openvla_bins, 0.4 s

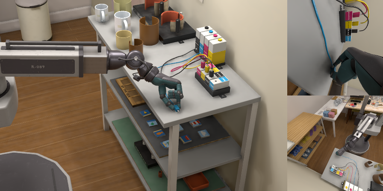R 119 40 1784, 26 96 -12, 93 -22 28, 0, tips 15 36 120, 16 61 122, 7 33 79, -8 29 72, -16 30 62. Base. Camera 1105, -1 -80 -59

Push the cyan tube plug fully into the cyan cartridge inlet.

129 127 127 128 128 128 0 128 129 128 127 127 128 128 127 124 128 127 124 128 128 126 128 128 128
